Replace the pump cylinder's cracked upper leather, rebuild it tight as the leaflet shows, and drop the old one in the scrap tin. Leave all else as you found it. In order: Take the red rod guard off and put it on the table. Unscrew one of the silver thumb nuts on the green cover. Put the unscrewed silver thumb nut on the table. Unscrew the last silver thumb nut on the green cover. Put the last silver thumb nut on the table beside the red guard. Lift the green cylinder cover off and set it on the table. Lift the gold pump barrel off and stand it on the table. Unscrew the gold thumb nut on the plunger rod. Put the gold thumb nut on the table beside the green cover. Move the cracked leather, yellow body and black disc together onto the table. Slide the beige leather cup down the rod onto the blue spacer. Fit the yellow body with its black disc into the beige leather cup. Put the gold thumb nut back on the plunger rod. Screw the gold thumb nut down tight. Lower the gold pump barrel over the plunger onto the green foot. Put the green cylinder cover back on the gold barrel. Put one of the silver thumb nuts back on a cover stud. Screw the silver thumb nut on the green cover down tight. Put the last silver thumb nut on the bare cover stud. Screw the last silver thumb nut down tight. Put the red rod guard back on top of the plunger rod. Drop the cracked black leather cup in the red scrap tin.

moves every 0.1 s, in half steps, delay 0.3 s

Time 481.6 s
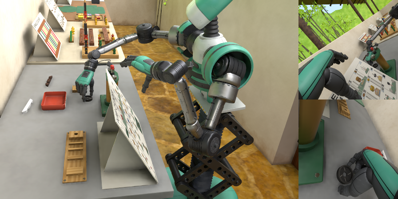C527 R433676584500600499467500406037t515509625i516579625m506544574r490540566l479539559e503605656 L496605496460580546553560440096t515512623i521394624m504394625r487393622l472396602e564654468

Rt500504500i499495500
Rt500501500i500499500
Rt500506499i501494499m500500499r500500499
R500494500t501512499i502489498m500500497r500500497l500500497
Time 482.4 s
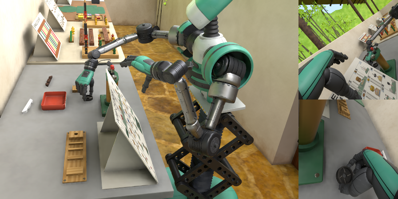C527 R433674584501600499467500406030t515513624i516573625m506544572r490540564l479539557e503605656 L496605496460580546553560440096t515512623i521394624m504394625r487393622l472396602e564654468

R421450470489544506500m500500497r500500497l500500498e479476467
R410464465490554507500t501515498m500500497r500500497l500500498
R405476463490558510500
R407484462490558510500m500500497r499501498l500501498
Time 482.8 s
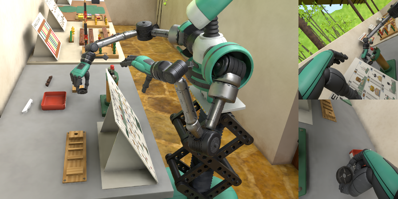C527 R422663580497600494447494415030t515514624i515573625m506544568r491540560l479540554e501600653 L496605496460580546553560440096t515512623i521394624m504394625r487393622l472396602e564654468

R417494466492552512500
R430502473495542511500e479488429
R450510480496530510500m500501498r500501499l500501499
R468512487499520507500
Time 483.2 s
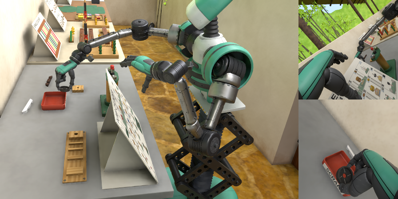C527 R402659572488599490419485444030t515514624i515573625m506544564r490540558l479541552e495597638 L496605496460580546553560440096t515512623i521394624m504394625r487393622l472396602e563654468

R486512495
R496504499500502503500r500501499
hold
hold
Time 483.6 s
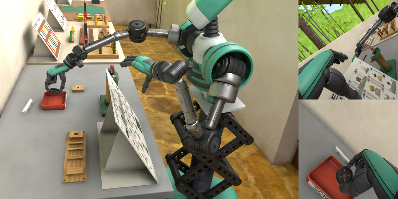C527 R394661568482598491412480458030t515514624i515573625m506545563r490541557l478542551e493597629 L496605496460580546553560440096t515512623i521394624m504394625r487393622l472396602e564654468

R500518500
R499536499
R497542497
R500534497
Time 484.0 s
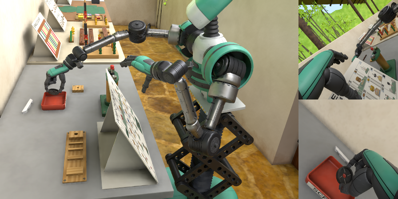C527 R394662569481598491412479458030t515514624i515573625m506545562r490542556l478542551e493598629 L496605496460580546553560440096t515512623i521394624m504394625r487393622l472396602e564654469

R501520501
hold
R500498500
hold
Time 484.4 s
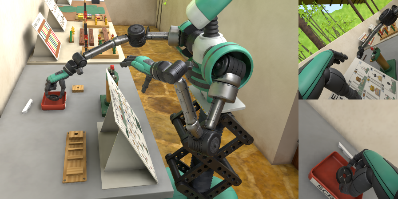C527 R394670568482598491412479457030t515514624i515573625m506545562r490542556l478542551e492602627 L496605496460580546553560440096t515512623i521394624m504394625r487393622l472396602e564654469

Rt500511499i501488498r500501500
Rt500504500i500496500
Rt500499500i500501500r500499500
Rt500499500r500499500
Rt500498500i500501500
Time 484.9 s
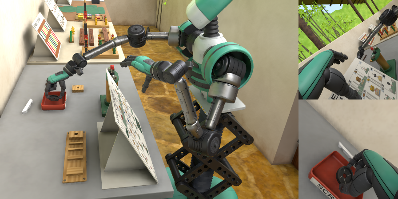C527 R394670568481598491412479458031t515513624i515573626m506545562r490543556l478542551e492602627 L496605496460580546553560440096t515512623i521394624m504394625r487393622l472396602e564654469

Rt500498500i500502500
Rt500495500i500507500m500500502r500500501l500499501
Rt500493500i500511500m500499506r500498503l501498503
Rt500496500m500498507r500499506l500498505
Rt501500500m500499507l500500504
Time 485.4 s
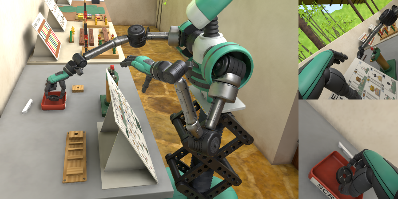C527 R394670568481598491412479457035t515510624i515576626m506545563r490542556l478542551e492602627 L496605496460580546553560440096t515512623i521394624m504394625r487393622l472396602e564654469

R500496500t500502500m500500506r500500503l500500502
R500474500r500500502l500500502
R501446501r500500502
R506424503m500500501r500500502l500500502e501452520
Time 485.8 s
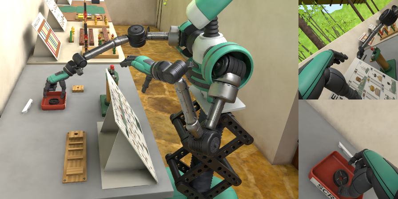C527 R394670568481598491412479457043t515506625i515586626m506543571r490540562l478540556e492602627 L496605496460580546553560440096t515512623i521394624m504394625r487393622l472396602e564654469

R513414501500500497500r500500502
R524410503503500494500r500500502l501500501
R536408506503500491500l501500501
R543406507504500490500
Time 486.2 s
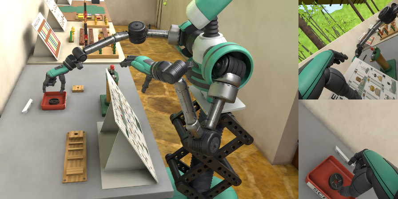C527 R394657568481598491412479458043t515507625i515586626m506543574r490540564l478540558e493593631 L496605496460580546553560440096t515512623i521394624m504394625r487393622l472396602e563654468

R546408507505500489500e519448529
R547410508505498489500e519446523
R548412507505498489500
R548412507505500489500
